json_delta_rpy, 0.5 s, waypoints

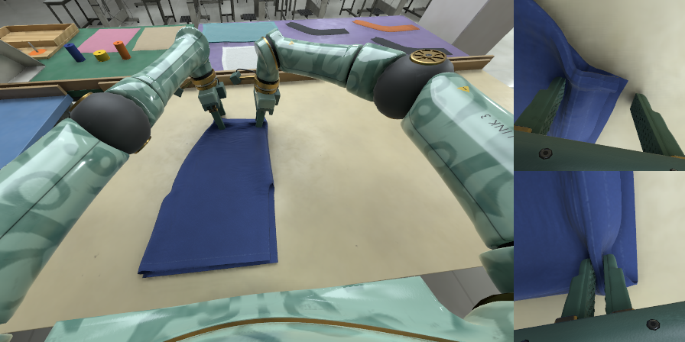R 650 -59 23, 0 14 -99, 100 0 0, 11. L 680 67 20, -7 -18 -98, 100 -1 -7, 68. Base. Head -6 57. Camera 199 -7 420, 54 -5 -84, -10 -99 0

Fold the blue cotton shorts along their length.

{"right": {"position": {"x": 0.1, "y": -0.3, "z": -0.1}, "grip": 0.02}, "left": {"position": {"x": -0.2, "y": -1.2, "z": -5.6}}}
